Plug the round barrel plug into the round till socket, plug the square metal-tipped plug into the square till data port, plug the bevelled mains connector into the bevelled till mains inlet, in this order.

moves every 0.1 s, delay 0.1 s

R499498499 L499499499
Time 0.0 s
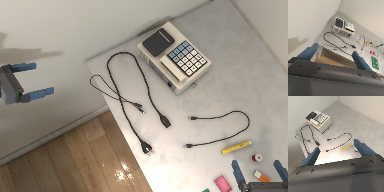C572 R576682264497564577600504500110e607661100 L420679327570556544563481424110e291729271

L505505499501503503500
L516513498502507507500
L527521497503512511500
L533527496504516515480
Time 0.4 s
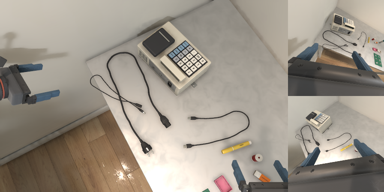C572 R576682264497564577600504500110e607661100 L425683327569561540558487420110e293729273

L536530496504518516500
L537530495503519515461
L537531495503521514500
L537531495502522514465
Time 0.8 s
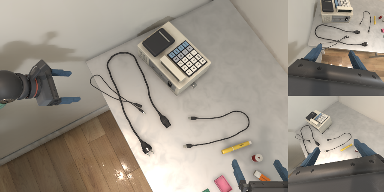C572 R576682264497564577600504500110e607661100 L443699325561576523530504405071e309726282

L537531496502522513500
L537530496501522511480
L537530496501523509500
L538531495500524508500
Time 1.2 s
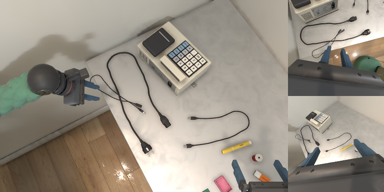C572 R576682264497564577600504500110e607661100 L458711324553585507500508400031e321725288

L536530496499523507500e546504509
L537530496499524507500
L537530496499523505500
L538531495498522504500
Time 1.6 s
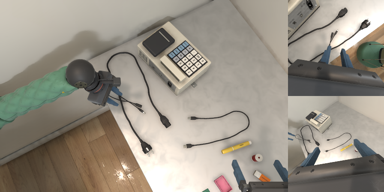C572 R576682264497564577600504500110e607661100 L475725323542590488463505407031e339725292

L532526496498518502500
L523518497498514501500
L513510498499508500500
L506505499500504500500
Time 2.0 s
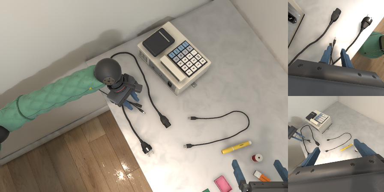C572 R576682264497564577600504500110e607661100 L488736322534591475441500419031e355726293

R498498499 L502501499
hold
hold
hold
R499498499
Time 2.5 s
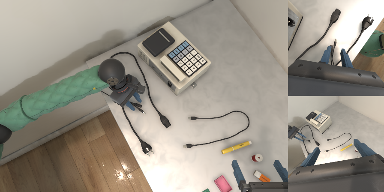C572 R576682264497564577600504500110e607661100 L489737322534591474440500420031e358726293

hold
L498497499
L497496499
L498497499
hold
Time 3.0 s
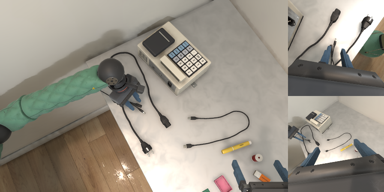C572 R576682264497564577600504500110e607661100 L489737322534591475440500420031e357726293

hold
L504506496500500500481
L510513492
L512517491
L510516492
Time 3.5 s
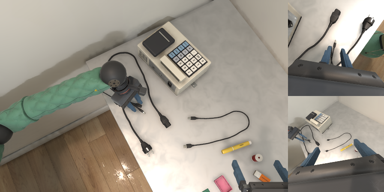C572 R576682264497564577600504500110e607661100 L491740320534591474440500420019e359727293

L506516494500501500500
R498498499 L502516497e507511495
L498512500
L496507501
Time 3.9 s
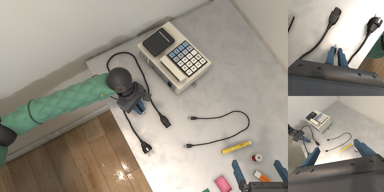C572 R576682264497564577600504500110e607661100 L494748318533591474439500421012e361732291

L497503501
hold
L498502500500499500488
hold
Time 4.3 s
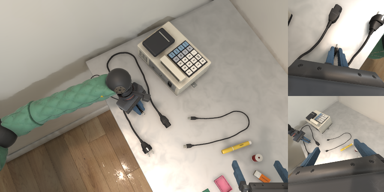C572 R576682264497564577600504500110e607661100 L494749318534591474439500421012e360732291

hold
hold
hold
hold
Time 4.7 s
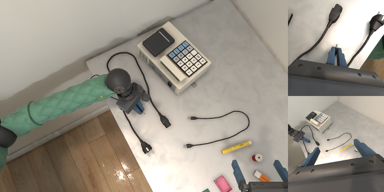C572 R576682264497564577600504500110e607661100 L494749318534590474440500420008e360732291

L498494500
L498486501500498501500
L499477504501492503500
L500475508501485504500
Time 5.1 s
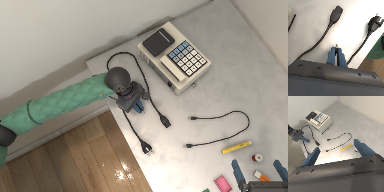C572 R576682264497564577600504500110e607661100 L493746319534591475442499418008e360731291

L500479515501478504500
L500486522502472504500
L500492526502470504500e508494502
L501497526502470503500e509498500
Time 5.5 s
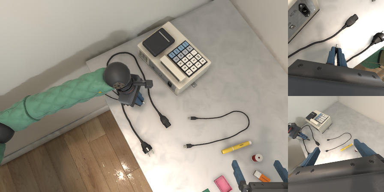C572 R576682264497564577600504500110e607661100 L494738329534594491480498402008e361725294

L501500527502469501500e508500500
L500500527503470500500e507500500
L500500526503470498500e507502499
L500500527503470497500e508503498
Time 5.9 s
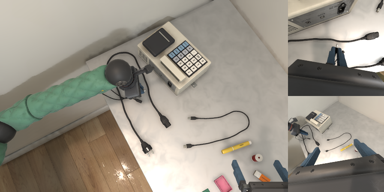C572 R576682264497564577600504500110e607661100 L495739339533594507520501402008e363724294

L499501527502472496500e509505498
L500500526502475495500
L500500521502480496500
L501499516502485497500
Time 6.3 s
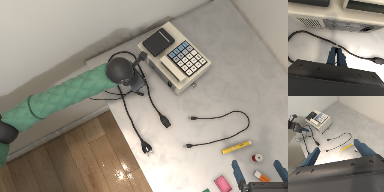C572 R576682264497564577600504500110e607661100 L495740351532592523557501418008e364726293

L505499513501492498500
L509498510
L507498506
L503498503
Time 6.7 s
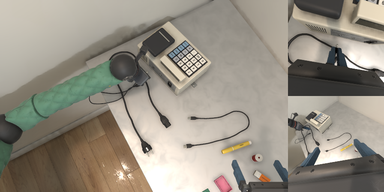C572 R576682264497564577600504500110e607661100 L498740357532591527565500424008e369725293

hold
hold
hold
hold
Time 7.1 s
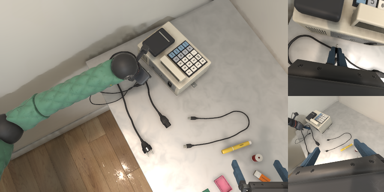C572 R576682264497564577600504500110e607661100 L498740357532591527565500424008e369725294

hold
hold
hold
L500498499
hold
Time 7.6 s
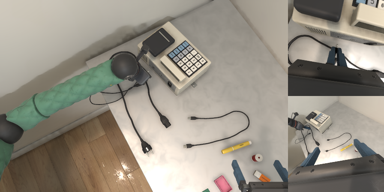C572 R576682264497564577600504500110e607661100 L498740357532591527565500424008e369725294

L500498499
hold
hold
L503499502500499500500
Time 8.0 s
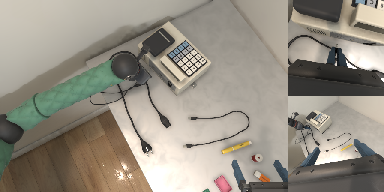C572 R576682264497564577600504500110e607661100 L499740357532591527565500424008e369725294

L507499505499499501500
L508498506
L506498505
L503498503
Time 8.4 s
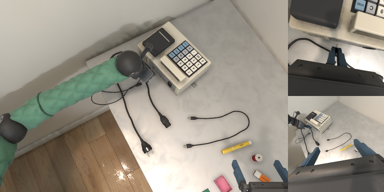C572 R576682264497564577600504500110e607661100 L502740359530591526566500424008e373723294

L501497502
hold
L500498500
L500499500
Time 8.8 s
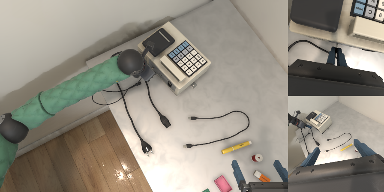C572 R576682264497564577600504500110e607661100 L503740360531591527566500424008e375722294

L501498500
L501498501
L501498501
hold
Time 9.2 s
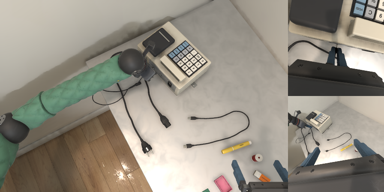C572 R576682264497564577600504500110e607661100 L503740360530592526566500424008e376722294

hold
L499498500
L498497499
hold
L499497500
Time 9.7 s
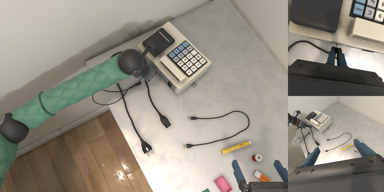C572 R576682264497564577600504500110e607661100 L503740360531591527566500424008e375722294

L500498499
L500499499
hold
L499500499
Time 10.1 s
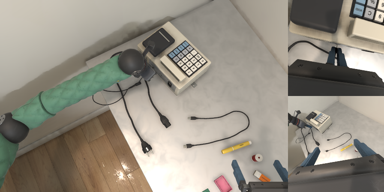C572 R576682264497564577600504500110e607661100 L503740361530591527566500425008e375722294

L499500500
hold
L499498500
L499498500
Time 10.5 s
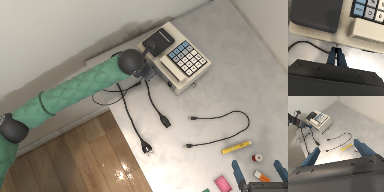C572 R576682264497564577600504500110e607661100 L503740361531591527566500424008e375722294

L500498500
L500498500
L500498500
hold
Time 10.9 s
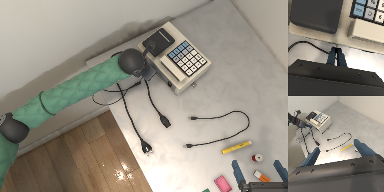C572 R576682264497564577600504500110e607661100 L503740361530591527566500425008e376722294

hold
L501498501
L503498503
L505498504
L505498505
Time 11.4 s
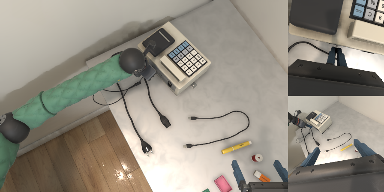C572 R576682264497564577600504500110e607661100 L504740361530592526566500424008e377721294

L504498504
hold
L501498501
L499498500
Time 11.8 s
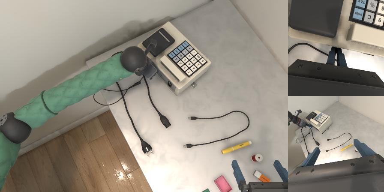C572 R576682264497564577600504500110e607661100 L505740362530592526565500424008e378721294

hold
L499498499
hold
hold
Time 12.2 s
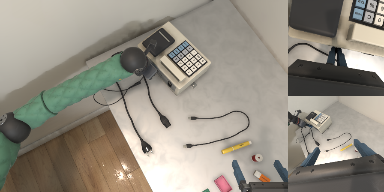C572 R576682264497564577600504500110e607661100 L505740362530592526566500425008e378721294

L500498499500500499516
hold
hold
hold
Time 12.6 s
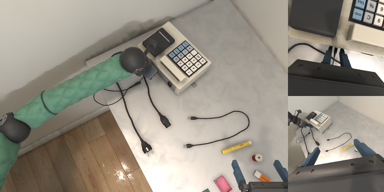C572 R576682264497564577600504500110e607661100 L505740362531591526566500425024e377721294

L495492497
L490480492
L483467487e492494503
L476459484e487492504
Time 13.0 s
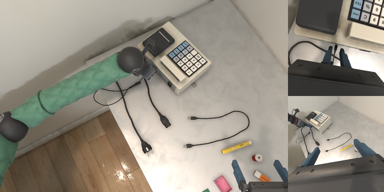C572 R576682264497564577600504500110e607661100 L501733359531591527566500425024e373720295

L471457482e482490505
L468458482e480489505
L467460482e479490504
L467461482e480489504
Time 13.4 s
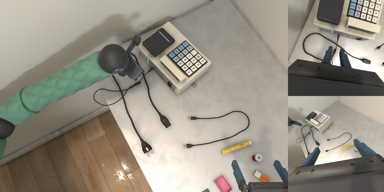C572 R576682264497564577600504500110e607660100 L490717352531591527566500425024e365716297

L466460482e480487504
L466459481e481487503
L466460482e482488502
L465460482e475477504
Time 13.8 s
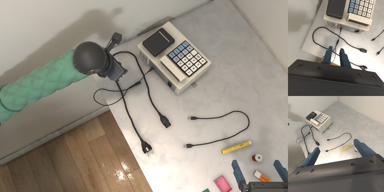C572 R576682264497564577600504500110e607660100 L474698344531591527566500425024e351710298

L469464483e474469505
L474471487e478473503
L483480491e487479502
L493491496
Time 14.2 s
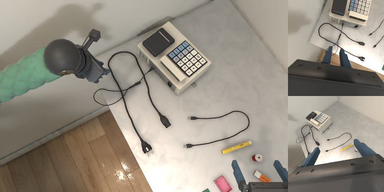C572 R576682264497564577600504500110e607661100 L464687338531591527566500425024e341701299

hold
hold
L498499499
hold
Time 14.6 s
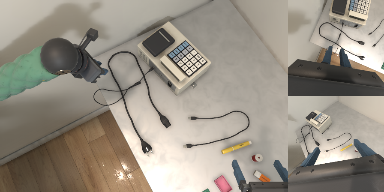C572 R576682264497564577600504500110e607661100 L463686338531591526566500425024e339698299

hold
L498498499
hold
L498499499
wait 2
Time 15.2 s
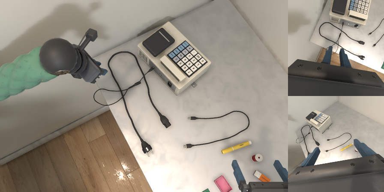C572 R576682264497564577600504500110e607660100 L463686338531591526566499425024e339698299

R494508507496494496500
R490518516492487492500
R486527525489481490500
R484532529488477489481
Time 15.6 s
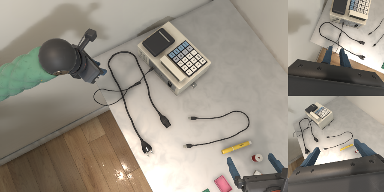C572 R573689270492572569598495517110e611668112 L463686338531591526566499425024e339698299

R483534529488474489500
R483532528489473490466
R482532528489471492500
R482533528490471494481 L498497498
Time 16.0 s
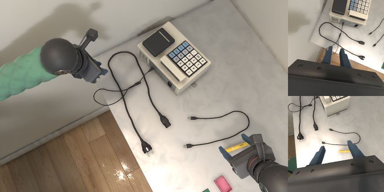C572 R566705283478585549581488557072e614686139 L463686338531591526566500425024e339698299

R483534529492470495500e494536563
R484534529493470497481e490533563
R484532528494470499500e487532560 L499499499
R483533529495470500500e484531560
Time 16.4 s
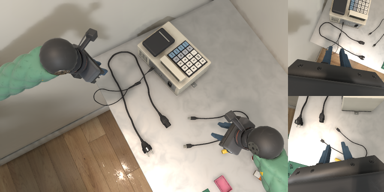C572 R559720297465590525547494588034e610700164 L463686338531591526566500425024e339698299

R484533529496472502500e481529558
R484531527497474503500e480526552
R487525522498479503500
R490517515499486503500
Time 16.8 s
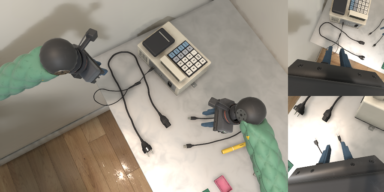C572 R553734309455589505510500600034e603710184 L463686338531591526566499425024e339698299

R495508507500493502500
R497503503500497500500
R498500501
hold
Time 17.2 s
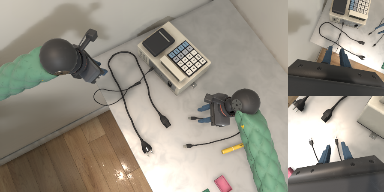C572 R551737311453588501503500600034e601712188 L463686338531591527566500425024e339698299

hold
hold
hold
L499498499
hold
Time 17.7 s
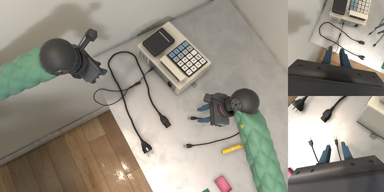C572 R551737311454589501503500600034e601712188 L463686338531591526566499425024e339698299

R499496498
hold
hold
hold
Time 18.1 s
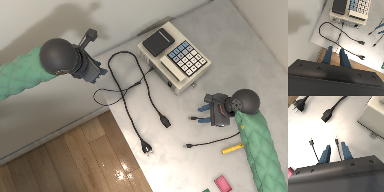C572 R551737311454589501503500600034e601712188 L463686338531591526566499425024e339698299

R495512499500500500484
R491524499
R489526499
R491518500501500500500
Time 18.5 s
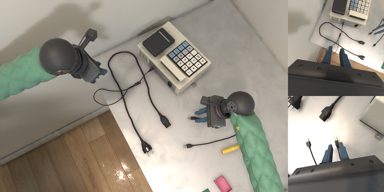C572 R549745311453589501503500600018e600715187 L463686338531591526566499425024e339698299

R493512499
R495506499
R497502499
hold
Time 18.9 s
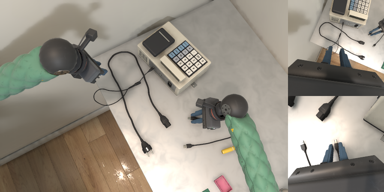C572 R547749311453588502503500600018e600717187 L463686338531591526566500425024e339698299

R499499500500500500482
L499499499
hold
hold
hold
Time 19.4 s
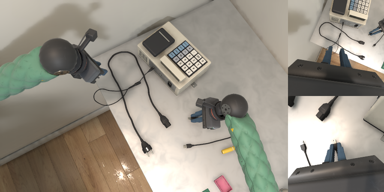C572 R547749311453588501503500600011e600717187 L463686338531591526566500425024e339698299

hold
R496493497
R493487495499502499500
R490481493497508497500
R487479494495514495500
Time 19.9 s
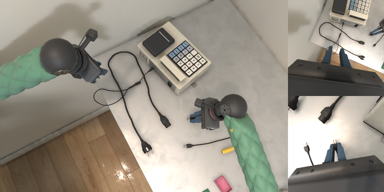C572 R545746310454589502506501600011e600716187 L463686338531591526566499425024e339698299

R484479498494520493500
R481482503493525492500
R480486508493527492500
R480490511494527492500
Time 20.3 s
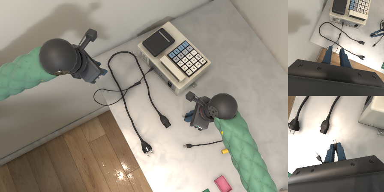C572 R538739310465594506538508592011e601712189 L463686338531591526566500425024e339698299

R480493513496528492500
R480496515497529492500
R481497516498529493500
R480498516499529493500
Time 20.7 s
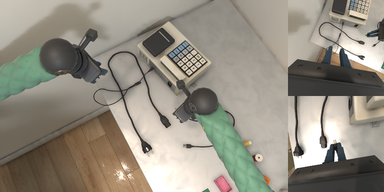C572 R529737317482598512577506563011e596711201 L463686338531591526566499425024e339698299

R481498516500529494500
R482499516501529494500
R482500516502529494500
R481499517503530495500
